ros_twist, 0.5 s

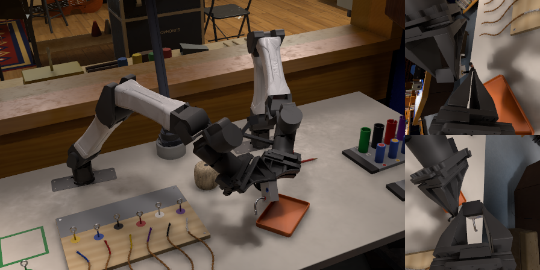R 481 133 174, 26 67 -69, 77 29 57, 35. L 454 124 135, 72 -49 -49, -57 -3 -82, 4. Camera 1394 -295 856, -84 24 -49, 30 95 -4

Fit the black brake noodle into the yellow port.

right_twist: {linear: {x: 0.000, y: 0.000, z: 0.000}, angular: {x: 0.00, y: 0.00, z: 0.00}}
right_gripper: {position: 0.030}
left_twist: {linear: {x: 0.001, y: 0.000, z: -0.001}, angular: {x: 0.00, y: 0.00, z: 0.00}}
left_gripper: {position: 0.019}
